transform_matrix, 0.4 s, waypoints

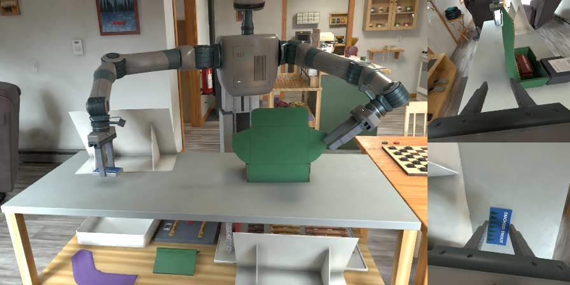R 496 -700 874, 0 0 -100, 92 -40 0, 57. L 759 102 997, -19 -74 -64, -97 24 0, 64. Base. Camera 1819 -483 1401, -94 15 -32, 17 98 -4
right matrix: 0.399 0.917 -0.001 0.496 0.917 -0.399 -0.001 -0.700 -0.001 -0.001 -1.000 0.874; gripper: 0.057
left matrix: -0.156 -0.970 -0.185 0.759 -0.622 0.242 -0.745 0.102 0.768 -0.001 -0.641 0.997; gripper: 0.064
base: 0.000 0.000 0.000

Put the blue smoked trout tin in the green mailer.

right matrix: 0.398 0.917 -0.004 0.495 0.917 -0.398 0.000 -0.700 -0.001 -0.004 -1.000 0.904; gripper: 0.043
left matrix: -0.156 -0.970 -0.185 0.759 -0.621 0.242 -0.745 0.102 0.768 -0.001 -0.641 0.997
